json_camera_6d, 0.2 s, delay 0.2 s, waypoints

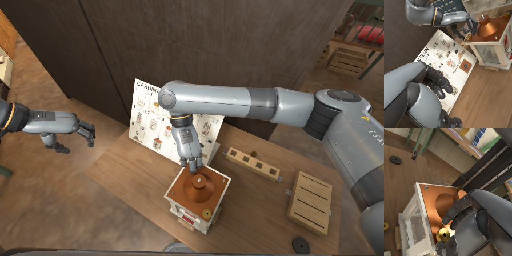R 2 103 579, 0 61 79, 25 77 -59, 30, tips 17 24 123, 26 70 125, 6 70 124, -13 40 67. L -324 49 504, -1 61 79, -87 38 -30, 45, tips 17 -16 123, 26 -77 125, 6 -77 125, -13 -40 66. Base. Head 1 53. Camera 1599, 0 -60 -80
{"right": {"position": [0.002, 0.103, 0.579], "rotation": [0.968, -0.198, 0.153, 0.250, 0.770, -0.588], "gripper": 0.030, "thumb": [0.017, 0.024, 0.123], "index": [0.026, 0.070, 0.125], "middle": [0.006, 0.070, 0.124], "ring": [-0.013, 0.040, 0.067]}, "left": {"position": [-0.324, 0.049, 0.504], "rotation": [0.484, 0.696, -0.530, -0.875, 0.381, -0.299], "gripper": 0.045, "thumb": [0.017, -0.016, 0.123], "index": [0.026, -0.077, 0.125], "middle": [0.006, -0.077, 0.125], "ring": [-0.013, -0.040, 0.066]}, "base": [0.000, 0.000, 0.000], "head": [0.016, 0.921]}

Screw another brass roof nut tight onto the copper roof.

{"right": {"position": [0.002, 0.108, 0.586], "rotation": [0.972, -0.190, 0.136, 0.233, 0.775, -0.587], "gripper": 0.016, "thumb": [0.017, 0.030, 0.123], "index": [0.025, 0.061, 0.125], "middle": [0.006, 0.061, 0.125], "ring": [-0.013, 0.040, 0.066]}, "left": {"position": [-0.324, 0.049, 0.504], "rotation": [0.484, 0.696, -0.530, -0.875, 0.381, -0.299], "gripper": 0.045, "thumb": [0.017, -0.016, 0.123], "index": [0.027, -0.077, 0.125], "middle": [0.006, -0.077, 0.125], "ring": [-0.013, -0.040, 0.066]}, "base": [0.000, 0.000, 0.001], "head": [0.016, 0.921]}
